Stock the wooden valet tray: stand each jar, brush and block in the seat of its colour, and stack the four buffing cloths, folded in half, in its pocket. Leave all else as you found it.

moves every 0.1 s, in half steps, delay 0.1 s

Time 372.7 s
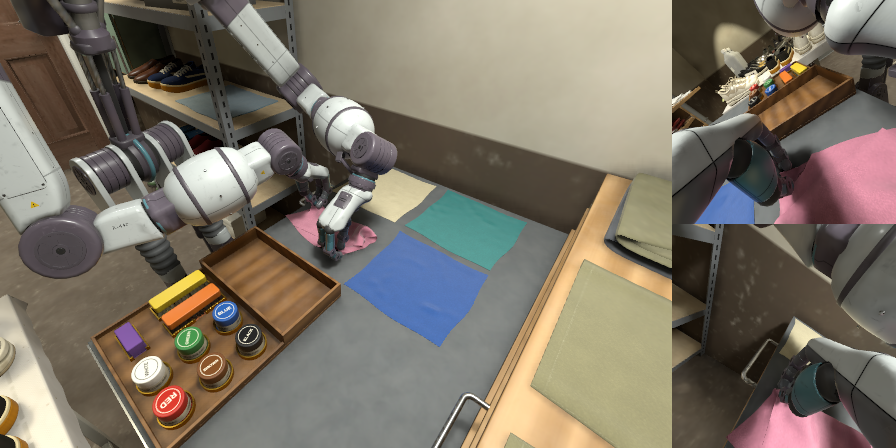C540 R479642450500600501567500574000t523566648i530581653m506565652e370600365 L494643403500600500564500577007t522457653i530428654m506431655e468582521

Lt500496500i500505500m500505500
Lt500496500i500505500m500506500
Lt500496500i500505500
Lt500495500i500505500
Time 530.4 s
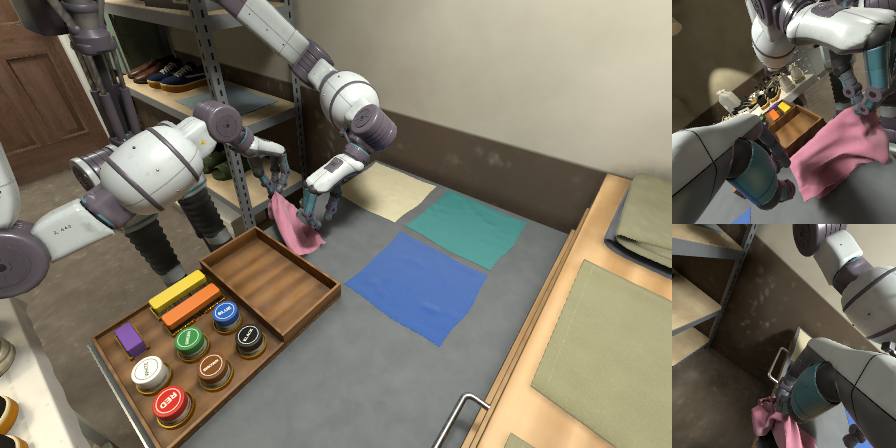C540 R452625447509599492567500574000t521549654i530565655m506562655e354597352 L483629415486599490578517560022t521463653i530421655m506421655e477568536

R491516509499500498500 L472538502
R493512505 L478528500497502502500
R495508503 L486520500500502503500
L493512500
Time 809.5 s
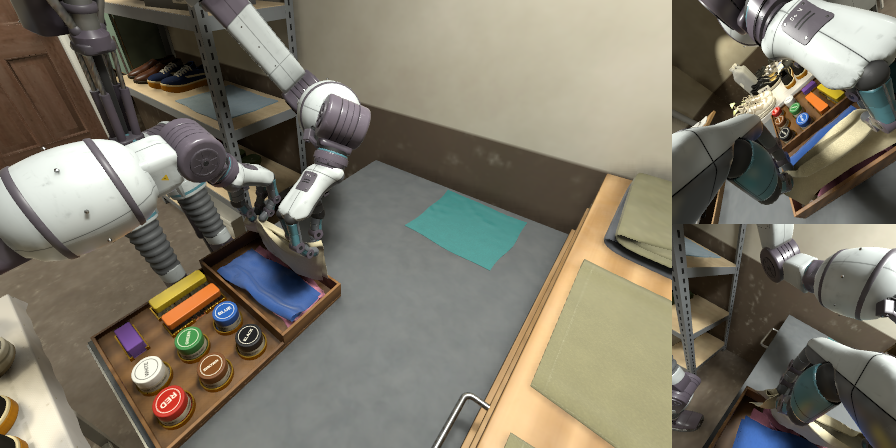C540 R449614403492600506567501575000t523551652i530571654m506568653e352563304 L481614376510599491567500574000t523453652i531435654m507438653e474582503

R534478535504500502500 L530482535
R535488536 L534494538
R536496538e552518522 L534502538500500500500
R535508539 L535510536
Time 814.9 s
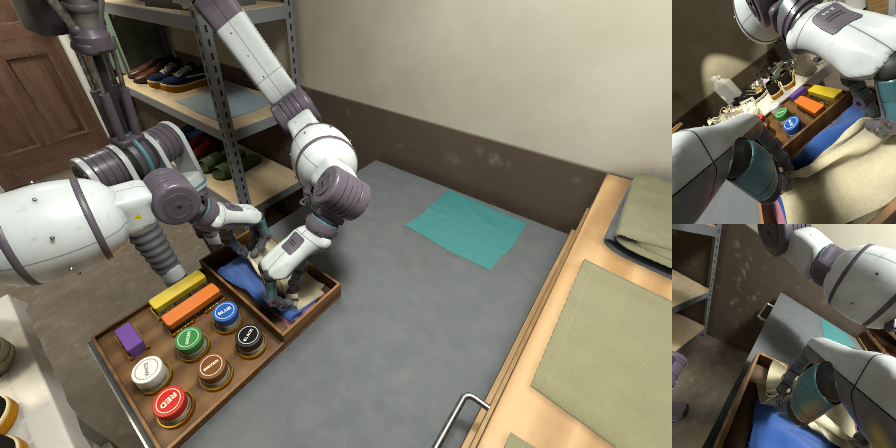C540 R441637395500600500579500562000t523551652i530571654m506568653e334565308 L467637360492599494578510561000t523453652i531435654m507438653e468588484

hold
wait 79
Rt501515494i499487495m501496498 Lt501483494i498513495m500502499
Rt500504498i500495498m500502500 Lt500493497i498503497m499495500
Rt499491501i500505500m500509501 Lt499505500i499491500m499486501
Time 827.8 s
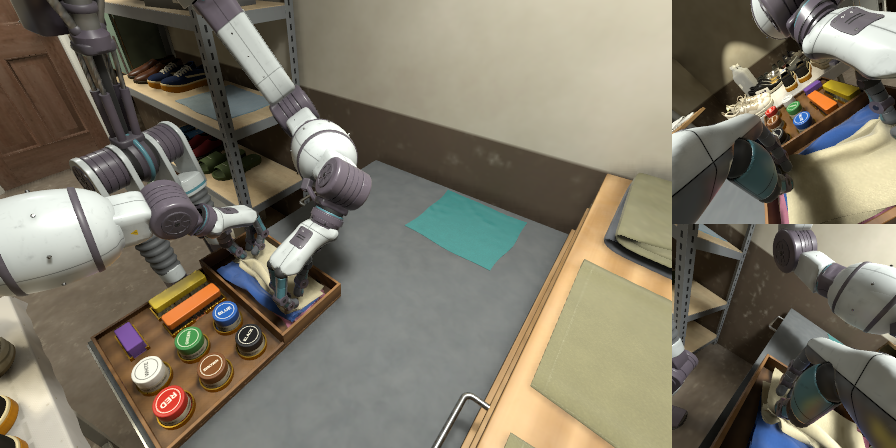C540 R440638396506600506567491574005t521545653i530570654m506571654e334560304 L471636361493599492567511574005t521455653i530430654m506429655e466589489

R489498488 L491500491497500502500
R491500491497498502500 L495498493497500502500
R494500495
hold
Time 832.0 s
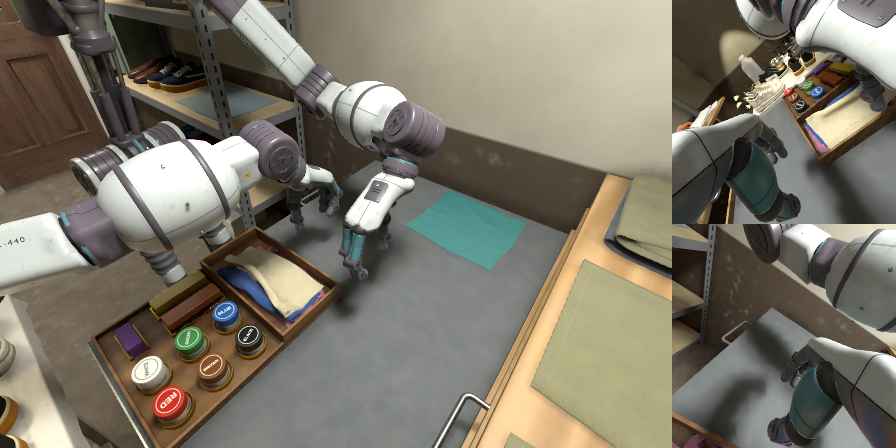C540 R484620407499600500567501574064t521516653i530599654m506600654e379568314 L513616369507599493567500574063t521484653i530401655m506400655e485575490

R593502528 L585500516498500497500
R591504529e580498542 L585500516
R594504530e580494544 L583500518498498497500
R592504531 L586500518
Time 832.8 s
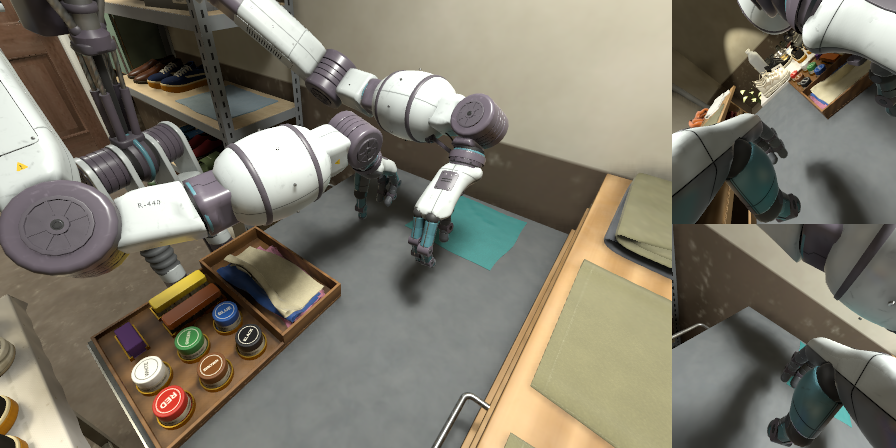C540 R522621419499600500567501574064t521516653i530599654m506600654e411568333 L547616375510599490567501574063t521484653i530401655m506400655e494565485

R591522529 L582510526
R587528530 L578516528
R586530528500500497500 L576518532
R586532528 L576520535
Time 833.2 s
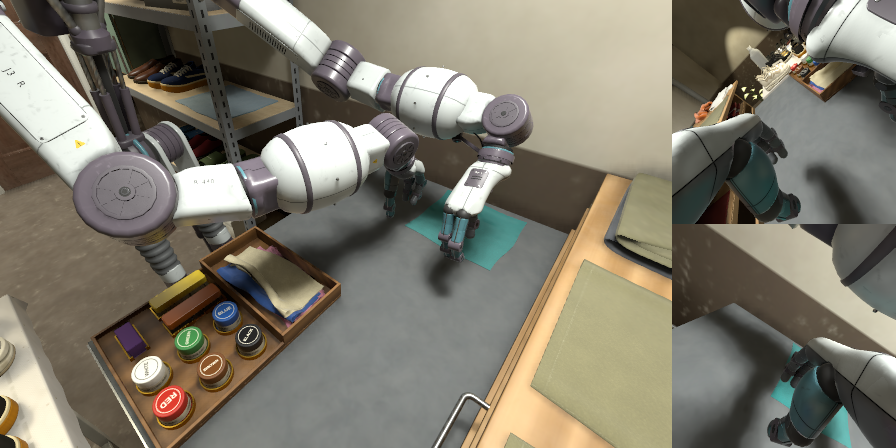C540 R539626425499600500567501574064t521516653i530599654m506600654e425565346 L563619381510599489567501574063t521484653i530401655m506400655e499559480

R587536530e564474577 L574520536
R585538531e573454573 L576522535
R580542527e575440569 L575522533
R560550519e561448562 L567520529
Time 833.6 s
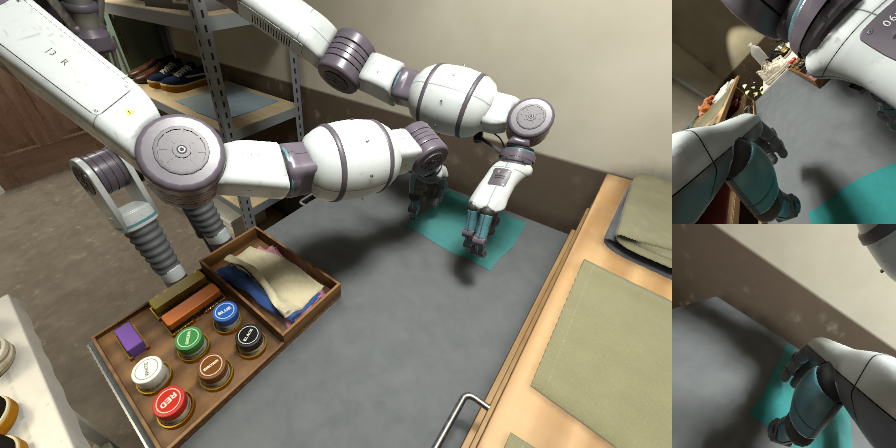C540 R557633431499600500567500574064t521516653i530599654m506600654e439560361 L578623388510599489567502574063t521484653i530400655m506400655e504552473

R536558509500502497500e539466553 L552516525
R514550502e520486535 L537510518
R505532497e508494519 L521502510502500496500
Re502500506 L510500503
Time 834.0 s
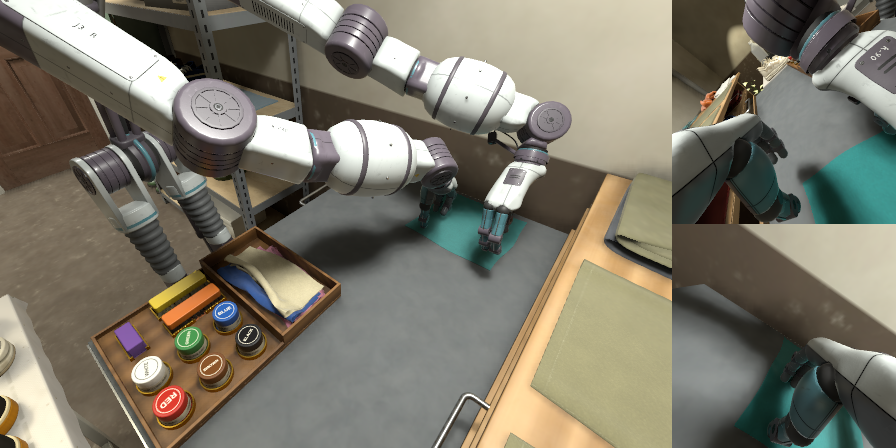C540 R564642433500600501567500574064t521516653i530600654m506600654e449551373 L588626392510599488567502574063t521484653i530400655m506400655e508539459

R499508498
hold
hold
L500502500
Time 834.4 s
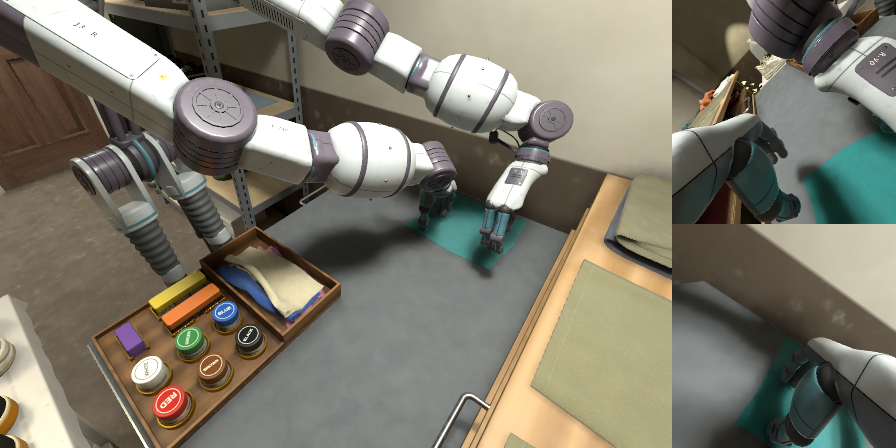C540 R563644433500600500568499574064t521516653i530600654m506600654e449551374 L589626393512599489567500574064t521484653i530400655m506400655e509536457

hold
hold
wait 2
R500504500
R500508500
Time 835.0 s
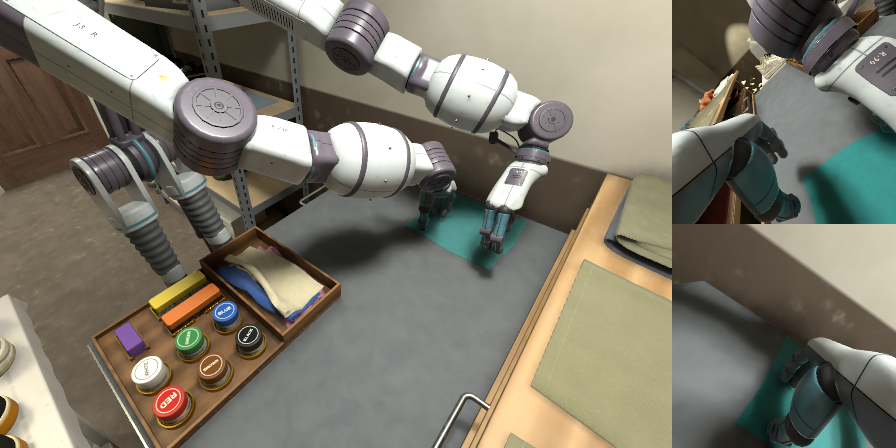C540 R563644433500600500568499574064t521516653i530600654m506600654e449551374 L589626392512599489567500574064t521484653i530400655m506400655e509536457

R500512500
R500512500
R498510501
hold
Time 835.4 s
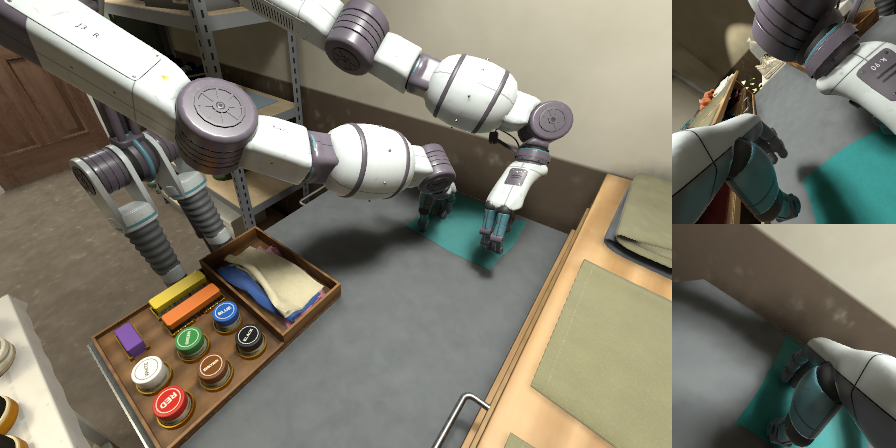C540 R564645433500600500568500574064t521515653i530600654m506600654e449552376 L589626392512599489567500574064t521484653i530400655m506400655e509536457

hold
hold
Rt502501500
R499508498i500501500
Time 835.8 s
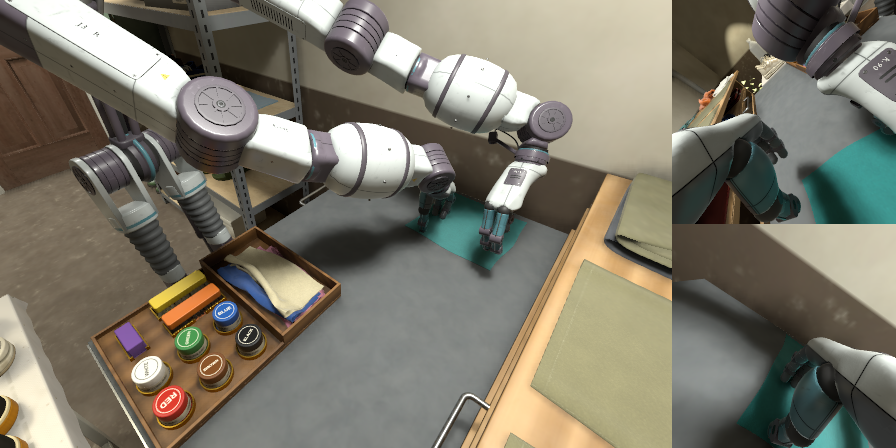C540 R563645433500600500568500574064t520515653i530599654m506600654e449552376 L589626393512599489567500574064t521484653i530400655m506400655e509536457

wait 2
R496506498502498499500
R489504498i500501501
R482504498t503501500
R474504498
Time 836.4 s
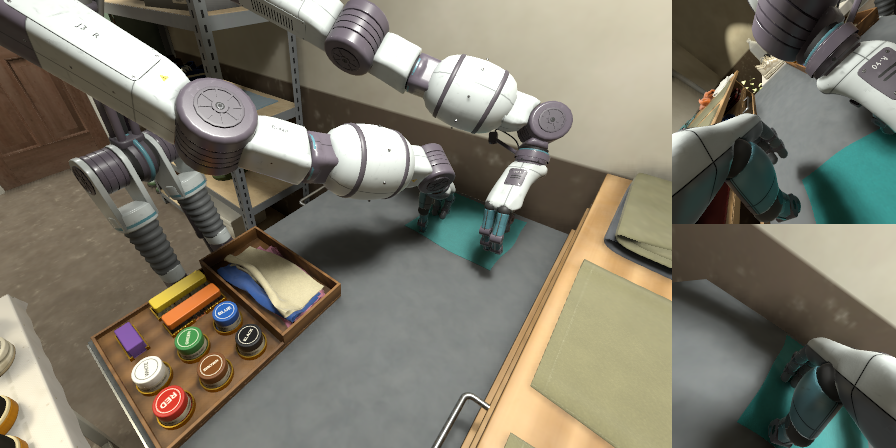C540 R563645433500600500567500574064t520517653i530601654m506600654e448552375 L589626393512599489567500574064t521484653i530400655m506400655e509536457

R466504497i500499499
R463504496i501498499
R463504496500498500500t502498501i501498500
R464506498t502497501
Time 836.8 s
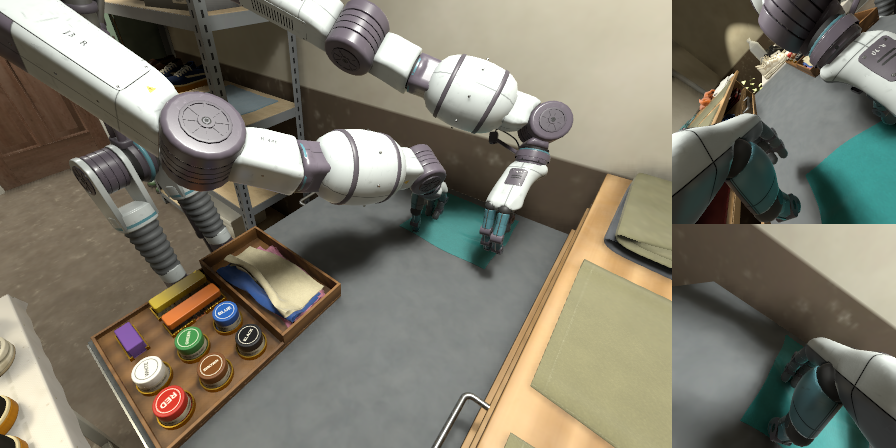C540 R557645433501600500567499574062t522518653i530600654m506601654e444555367 L589626392512599489567500574064t521484653i530400655m506400655e509536457

R464506498t502496501i499500500
R463506496t502496501i499500500
R462506498503498500500t502495501
R461506496t503494500
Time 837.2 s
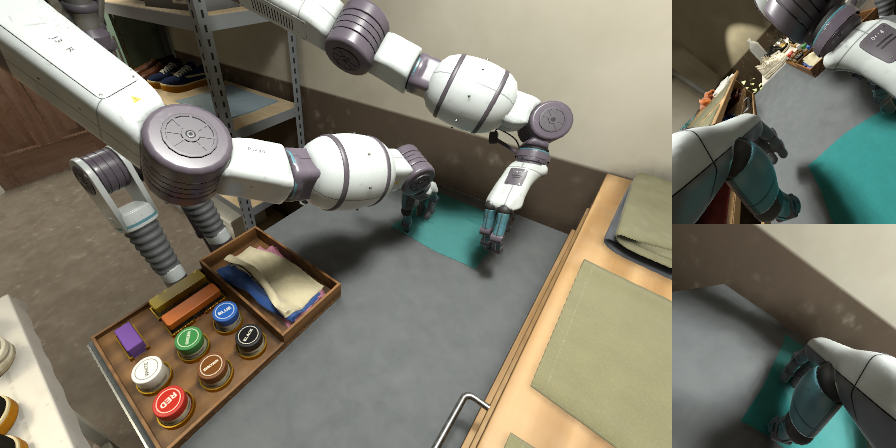C540 R551645433501600500566499575061t521518653i530600655m506601654e440556360 L589626393512599489567500574064t521484653i530400655m506400655e509536457

R462508498
R463508496t503494500
R463506496
R462506498503498500500
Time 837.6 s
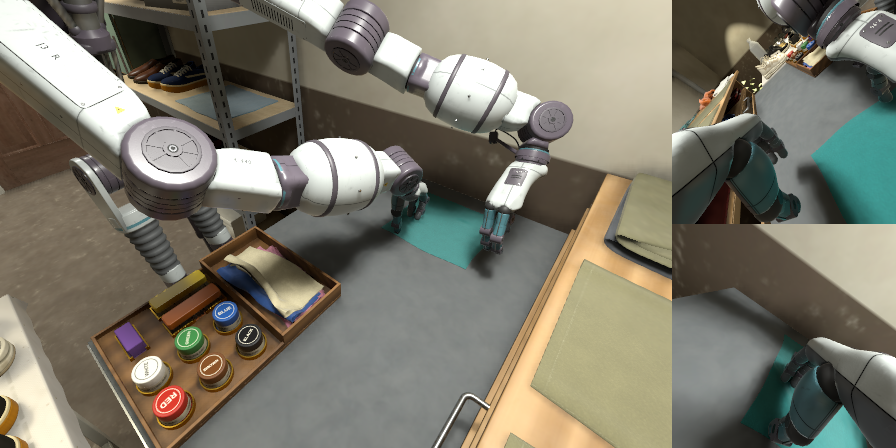C540 R544645432501600500565499576063t520517653i529600655m506601654e436558354 L589626392512599489567500574064t521484653i530400655m506400655e509536457

R462506498t504495500
R463506496
R468506496
R474506498
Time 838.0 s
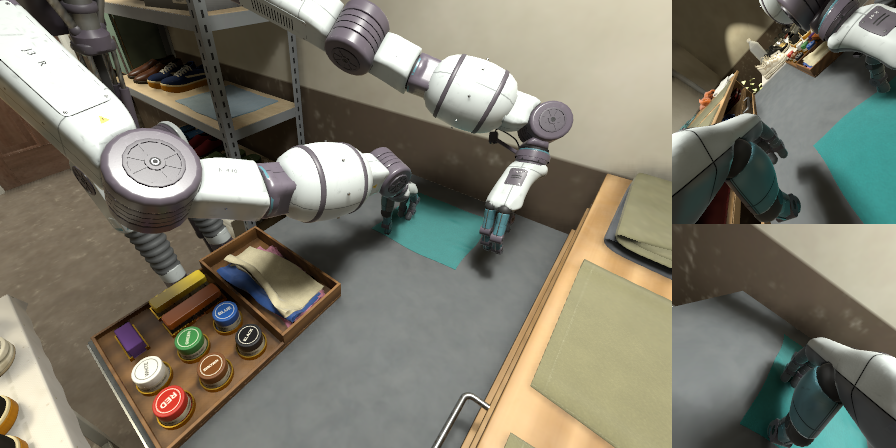C540 R537645432501600501564498577065t521515653i529600655m506601654e432560348 L589626392512599489567500574064t521484653i530400655m506400655e509536457

R482506498
R487506499
hold
Rt503498501
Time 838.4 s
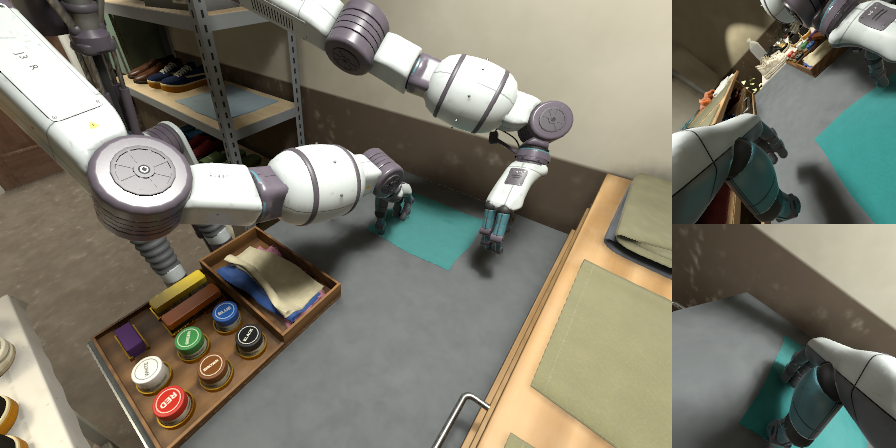C540 R534645432501600501564498577066t522514653i529600655m506601654e430561346 L589626392512599489567500574064t521484653i530400655m506400655e509536457

R497506500500500500500
hold
Rt503499500
R497504500t502499500i500499500 L498502504
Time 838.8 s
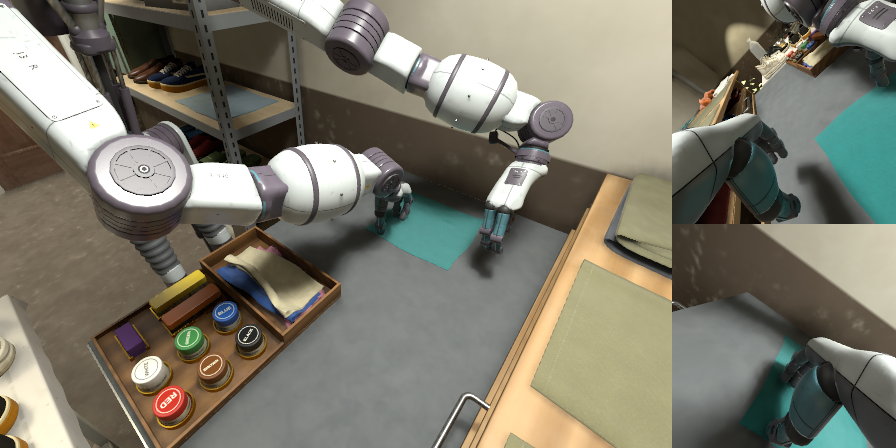C540 R534645432501600501564499577065t522514654i529600655m506601654e430560346 L589626393512599489567500574064t521484653i530400655m506400655e509536457

R497502500t500504500i500497500m500498500 L496504508501500502500
R497494500t500507500i500495500m500497500 L491508519502500503500
R498486501 L486508522503498505500
R502480503i500497500m500497500 L479512532503498505500
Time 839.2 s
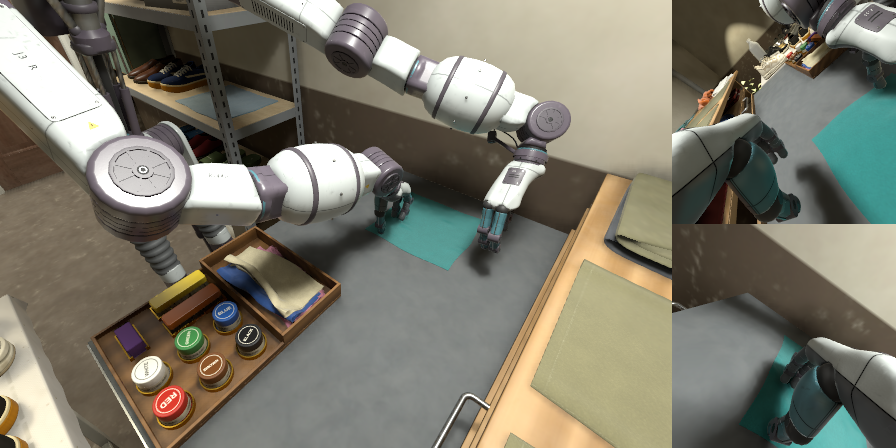C540 R534644432501600501564498577058t522519654i529596655m506599654e430560345 L588627395510599490567500574064t521484653i530400655m506400655e509538460

R504476509t500496500i500505500m500502500 L476512536505498507500
R510478518498502501500 L475516542505500507500
R516484526 L477516540503500508500
R518494529 L474518540503500508500
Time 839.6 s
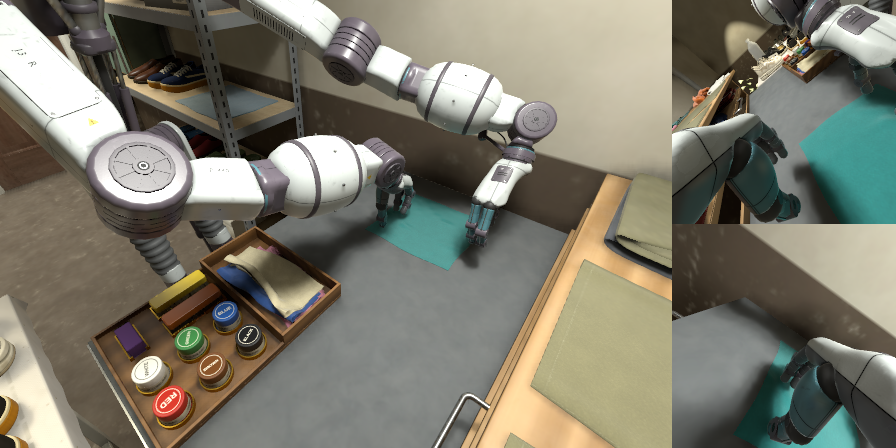C540 R535640434501600501565499576062t522517654i529600655m506600654e431559345 L583629402507600494566500575064t521484653i530400655m506400655e507546470

R517498532501502502500 L476518539505498507500
R518500533 L476522536505498507500
R517502532 L480528534505500507500
R514510527 L481536528503500508500
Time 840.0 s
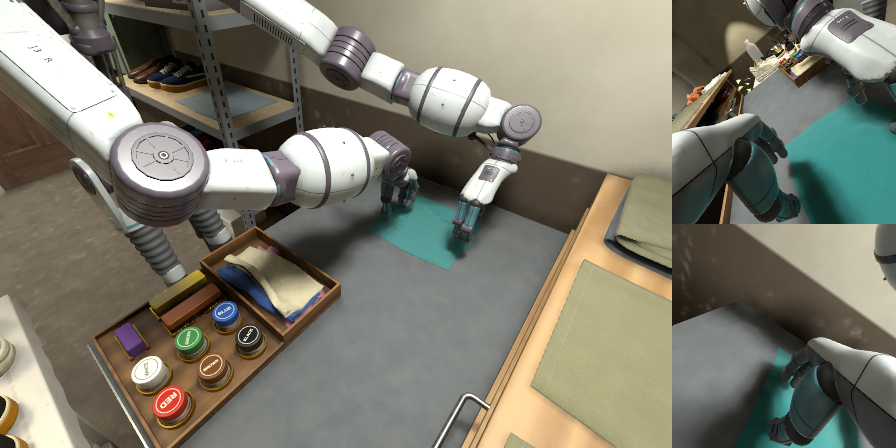C540 R539639440500600501565499576064t522516654i529600655m506600654e434559351 L578633410503600497566501575064t521484653i530400655m506400655e504552479

R513516518 L483540521503500505500
R507522510 L488540514502500503500
R502520503 L495534506
R500514500e501500502 L498524501501500502500
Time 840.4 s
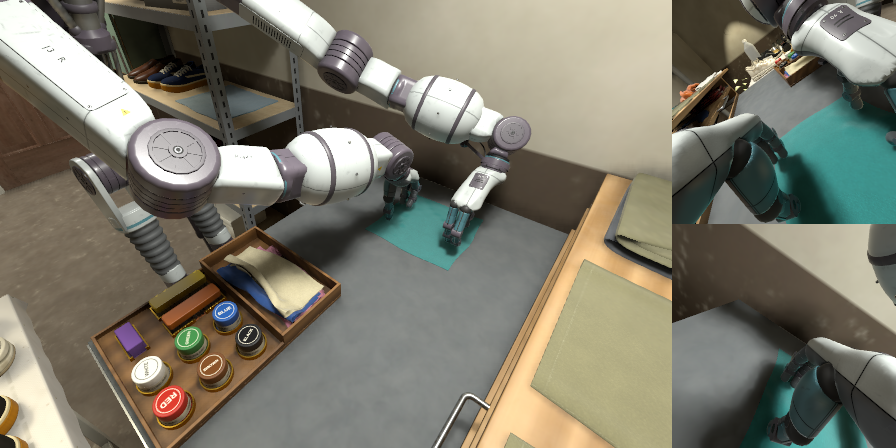C540 R541643444500600501566499576064t522516654i529600655m506600654e437560357 L575641414499600498566501575064t521484653i530400655m506400655e503554480

R500508500 L500516500
R500504500 L500508500
hold
hold
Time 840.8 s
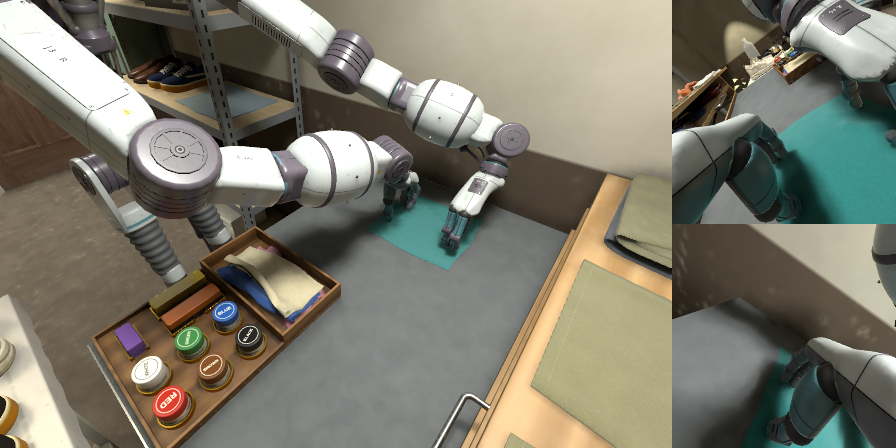C540 R541644443500600501566499576064t522516654i529600655m506600654e437560357 L575643414499600499566502575064t521484653i530400655m506400655e503553476

L498502501
hold
hold
hold
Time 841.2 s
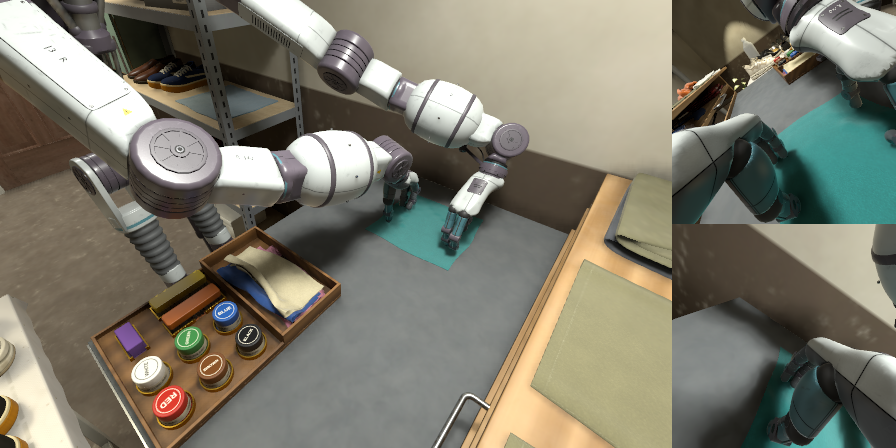C540 R541644443500600501566499576064t522516654i529600655m506600654e437560357 L575644414499600499566501575064t521484653i530400655m506400655e503553476

R500504500 L501502502
R501510502 L501510502
R501514504 L502514503
R501516504500502500500 L502516503
R501516502 L502514503
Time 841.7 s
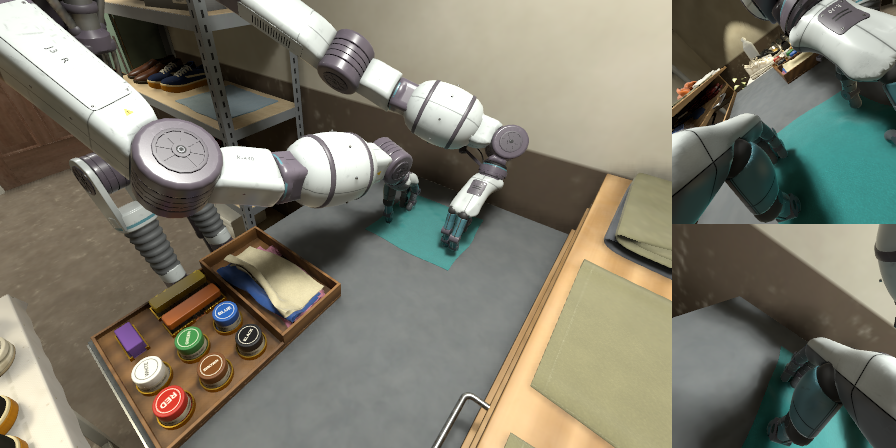C540 R541645444500600501566499575064t522516654i529600655m506600654e437560358 L575645414499600499566502575063t521484653i530400655m506400655e503553475

Rt500501500
R500512500i501501500 Lt500501500
Rm500502501 L502512503i500499500
R500510500i501502500
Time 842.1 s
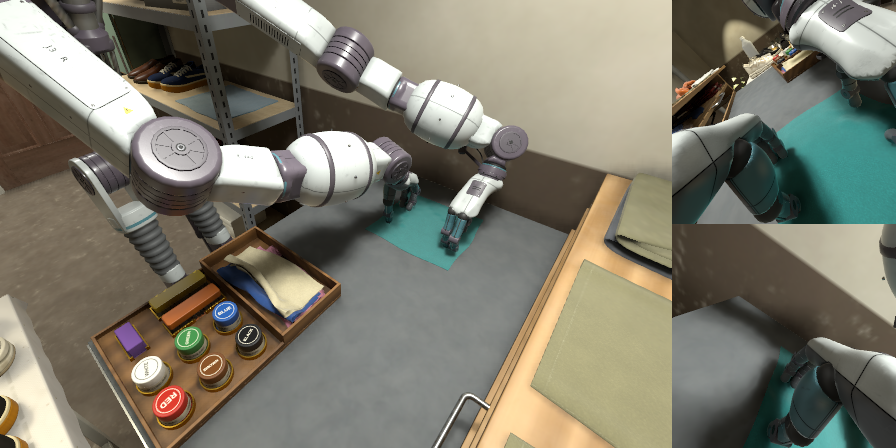C540 R541645444500600501566499575064t521515653i529599655m506599654e437560359 L575645414500600499566501575064t521484653i530401655m506400655e504552473

L501510502
L501508502m500500499
hold
Rt501502499 Li500499500
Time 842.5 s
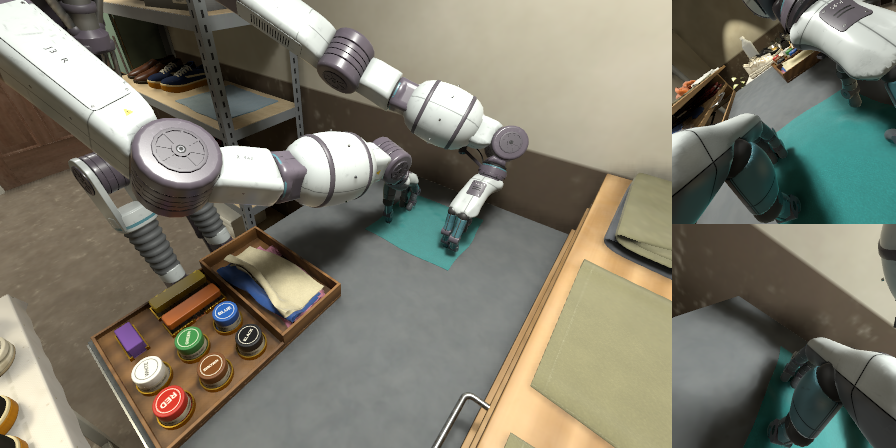C540 R541645444500600501566499575064t521515653i530600654m506599654e437560359 L575645414499600500566501575064t521484653i530401655m506400655e504552474

hold
Rm501503500 Lt501501500
Rt501502500 Li500498500m500500501
Rt501503500i500499500m500500501 Lt501499500i500501500m500501501
R499508498t500506500i500495500m500494500 L500508500t500495500i500505500m500505500
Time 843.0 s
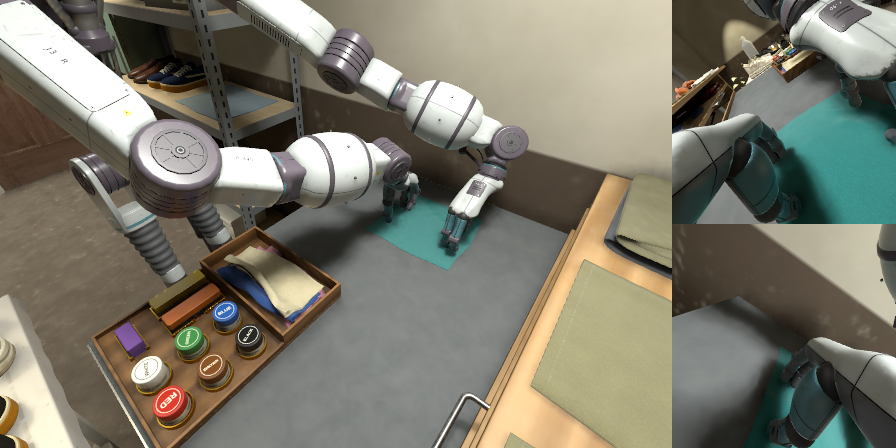C540 R541645444501600501566499575064t521516652i530600654m506600654e437561358 L575645415499600500566501575064t521484653i530400655m506400654e504552474

R497508495t500509500i500491500m500491500 L498508497t500492500i500509500m500508500
R494508492t500511501i500489500m500488500 L495508496t500488500i500512500m500510500
R494510492498500501500t500511501i500489500m500502500 L494508495t500488500i500512500m500511500
R494510492t500511500i500489500 L493508493t500488500i500512500m500511500
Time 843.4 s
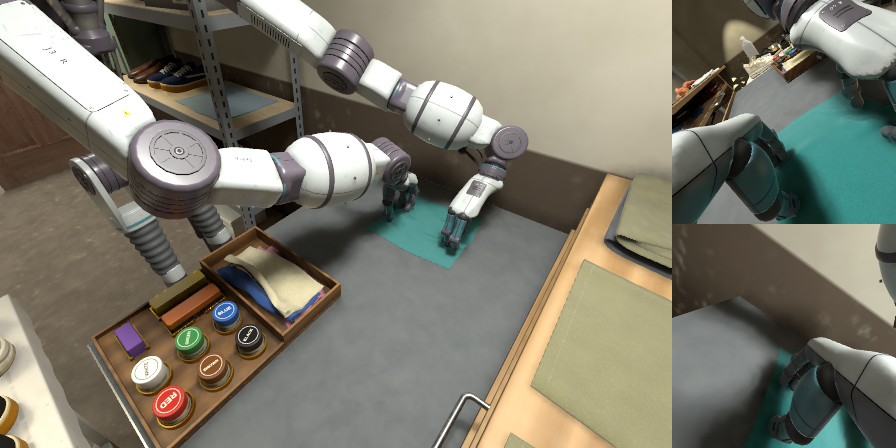C540 R540645443501600501566499575049t521522653i530590655m506592654e436561358 L575645414499600500566501575051t521480653i530408655m506409655e503553474

R495512493t500511500i500489500m500507500 L493510493t501489500i500512500m500511500
R494510492t500512500i500489500 L494510495t501488500i500507500m500505500
R491510491t500511500i500499499 L494510495t501487500i500507500m500505500
R490512490t500504499i500493498m500497500 L493510493t501493498i500507498m500503499
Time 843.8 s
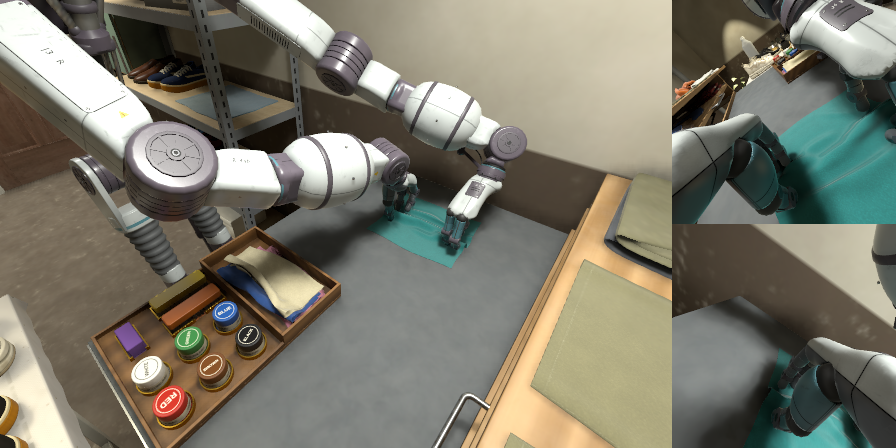C540 R539645443501600501566499575038t521533654i530583656m506599654e436561356 L574645413500600500566501575033t521472654i530419655m506420655e503554475

R493512490t501513496i500487496m500492499 L490512490t502483496i500513497m500508498
R493510490t503520493i499482495m500489498 L490510490t503472492i500517495m500511497
R493510490t503521493i499484495m500490498 L491508491t503472492i500515495
R493508490m500492499 L491508491t502481494
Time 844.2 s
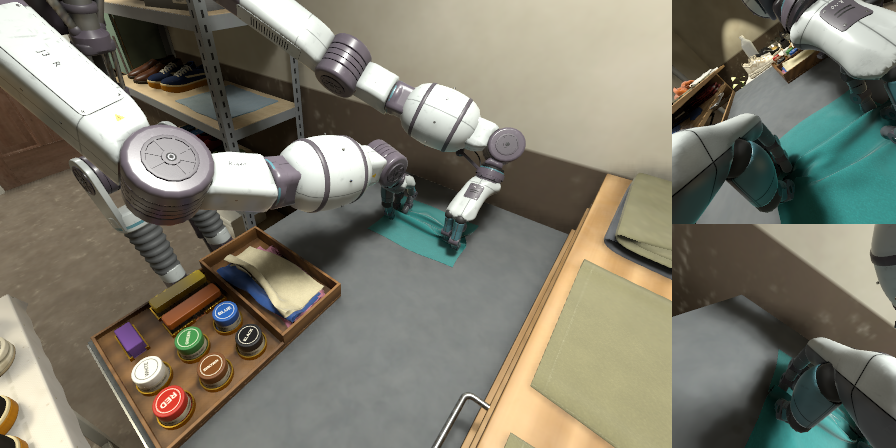C540 R538646441501600501566499575011t523549649i529569651m506592653e435561355 L572646412499600500566500575003t523455650i530434652m506429652e502555476

R493508490t501511496i500492497m500494499 L494504492t500493499i499505499
R491508491i500491497 L493506493t500498500i499502500m500500501
R491510491t501512496i500490497m500495499 L491508491t499501501i500501500
R493510493500500503500m500496500 L491510491t499502501i500501500
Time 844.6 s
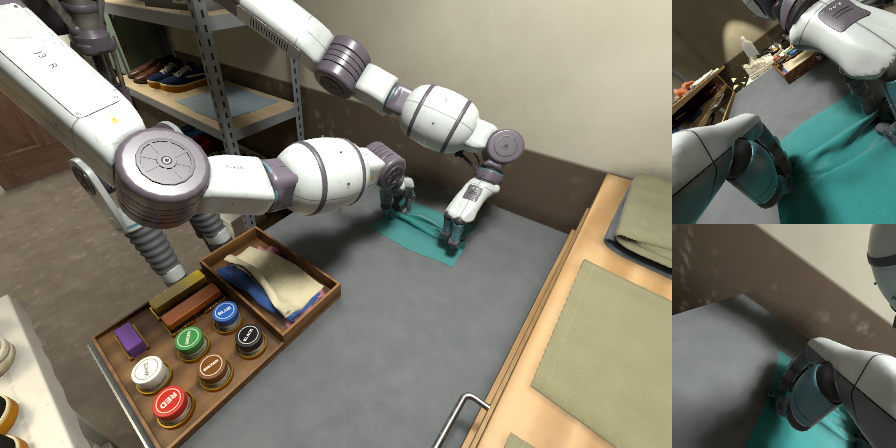C540 R537646440501600501566499575008t522550649i529569652m506587652e433561353 L572646410499600499566501575000t523453650i529434652m506432652e501556476

R493510493t502512496i500489497m500496500 L491510491t499503501i500499501m500500501
R493512493t502513495i500487496m500497500 Lt499502501
Lt499502501i500498501
R497514495t502514495i500486495m500498500
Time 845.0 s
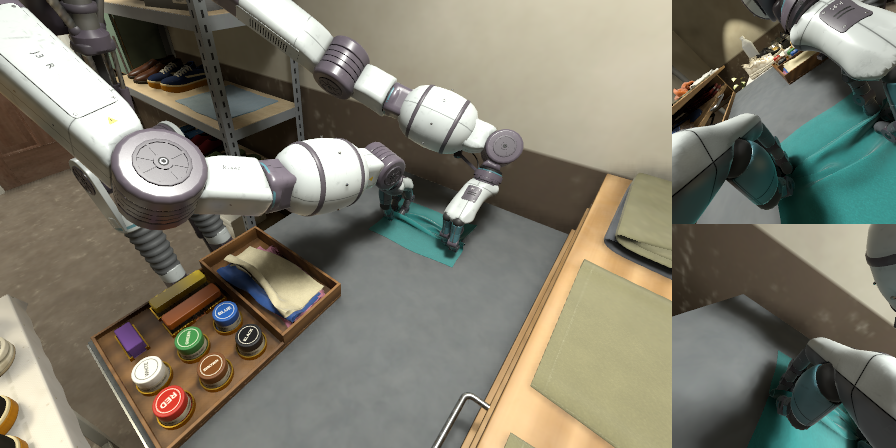C540 R536646439501600501566499575004t522551650i530569653m506582652e433561352 L571646409500600499566501575005t523458652i529433653m506432654e501557476

Lt499502501i500499501
Rm500499500 Li500499501
Rt501512496i499486496
Rt501511496i499487496 Lm500500501
Rt501510497i499488497
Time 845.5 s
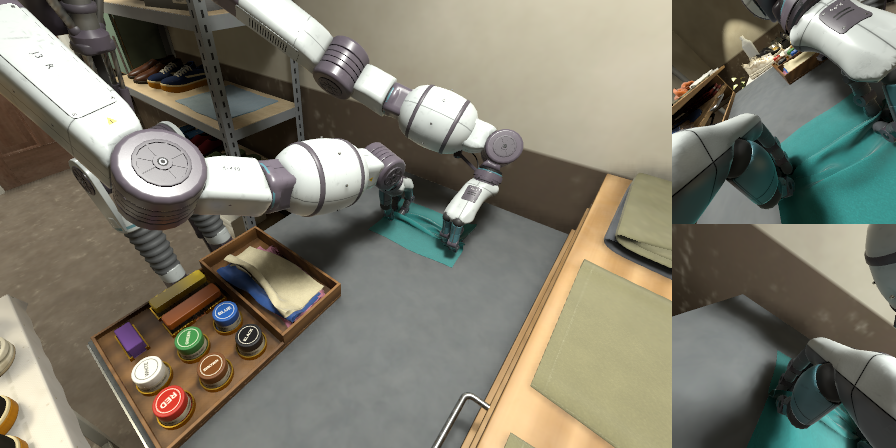C540 R537646439501600501566498575003t522551650i531569653m506581652e433562352 L570645409500600500566501575006t523459652i529433654m506432654e501557476

R495516496t501509498i499490497m500500501
R502502499500500500500t501508498m500501501
Rt501509497m500500501
Rt501510497i499489496m500499500
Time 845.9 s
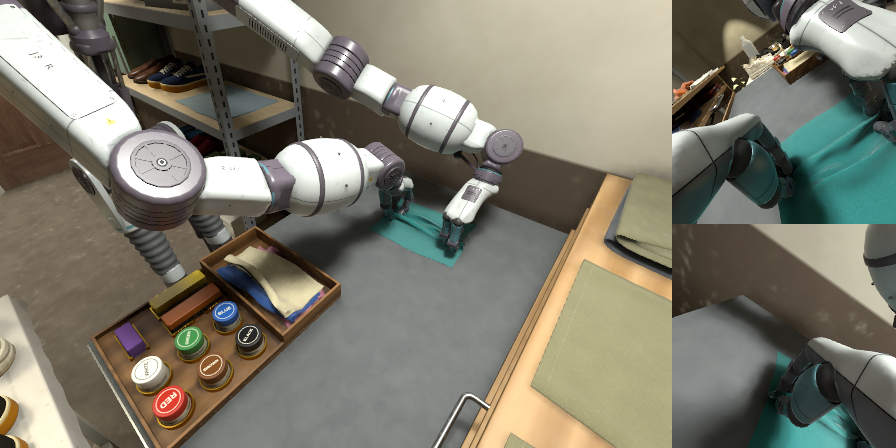C540 R536645439501600502567498575004t522550651i530568654m506581653e433562352 L570645409500600500566501575006t523459653i529433654m506432654e501557476

hold
R502502499500500500500
Rm500499500
Ri500488496 L497514500
hold
Rt502511496m500499500
Rt501509497i500490496 Li500498501m500499500
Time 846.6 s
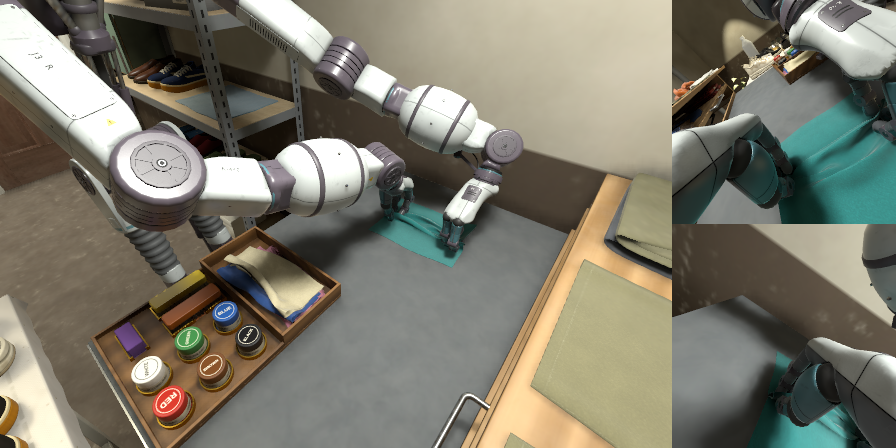C540 R537645439501600502566498575003t522550652i530568655m506579653e432562352 L571645409500600499566501575006t523459653i529433654m506432654e501557477

Rt501501499i500498498 Lt499502501i500495501m500495500
Rt500491501i500507500m500499501 Lt499503501i500490501m500491500
Rt500488501i499510500 Li500489501m500491501
Rt500488502i500510501 Lt498504500i501490500m500494500
Ri500507500 Lt498505500i501492500
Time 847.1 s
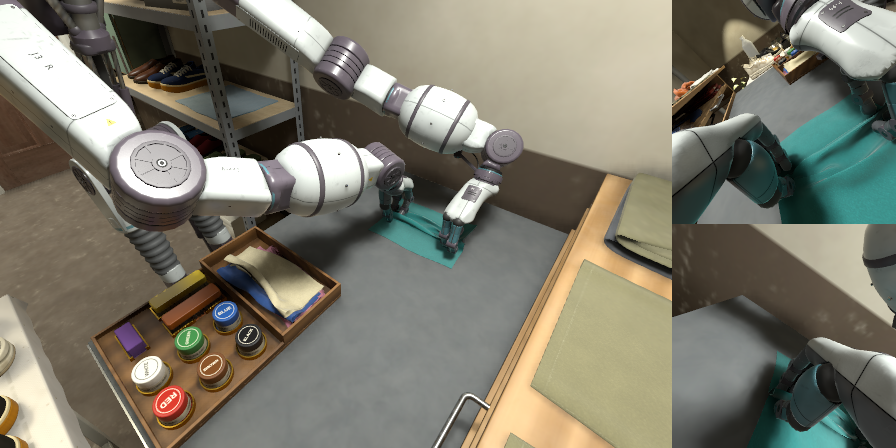C540 R537645439501600502566498575015t522542652i530575654m506578654e432562352 L571645409500600499566501575014t523459653i529426654m506423655e501557477

Rt500495501i500502500 Lt498505501i501493501
Lt497505501i500495501
Rt500496501 Lt498504501i500495501
Lt499499500i499500500m500501500
R499506498498500501500 L500512500t500495499i500503499m500503499
R497510495497498502500 L499508498t500492498i500505499m500504499
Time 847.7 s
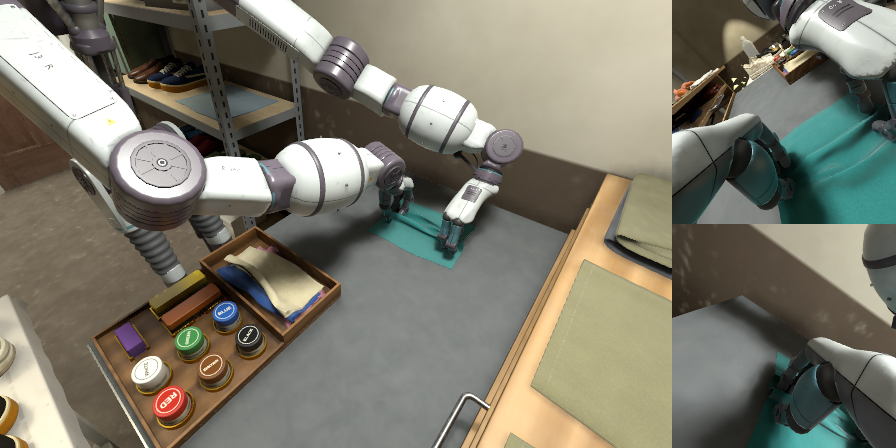C540 R537645439501600502566498575020t521538653i530578654m506578654e433562352 L570645409499600499566501575018t522459652i530421654m506422654e501557477

R494506495497498502500t500496501 L497502500
R495494496 L496492498m500501500
R493482493 L495480496498500501500t500498500
R490470490 L493470490t499509503i500496502m500496501
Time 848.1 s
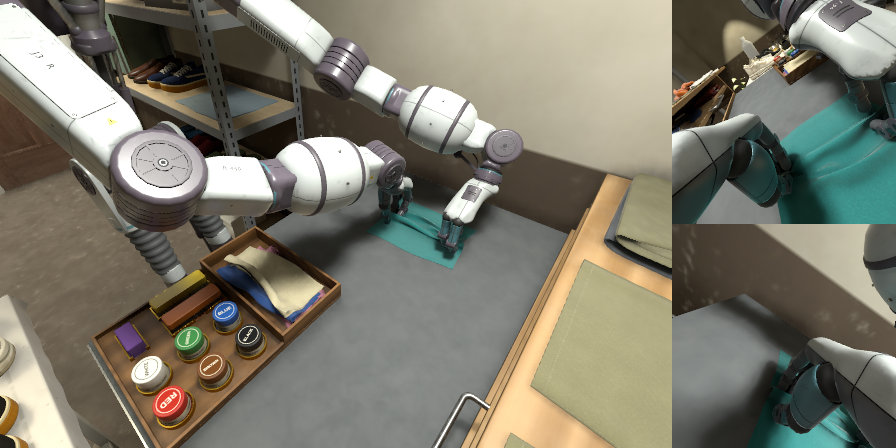C540 R536645438500600500566500575022t521536654i530579654m506578654e433561351 L570645409499600499566501575007t522453650i530426653m506425653e500558478

R483474483t500501499 L485474486498500501500
R477486477t500503499 L478486479
R474500469 L474502477
R472510471 L476514476
